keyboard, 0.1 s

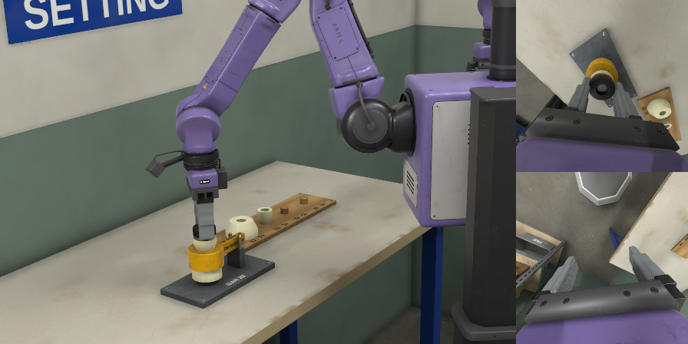R 496 414 1762, 0 100 0, -100 0 -3, 94. L -123 573 1478, 0 100 1, -19 -1 98, 43. Base. Camera 697, -1 30 95, 100 4 0

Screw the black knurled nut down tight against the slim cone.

L> a1 r1 q12 z15
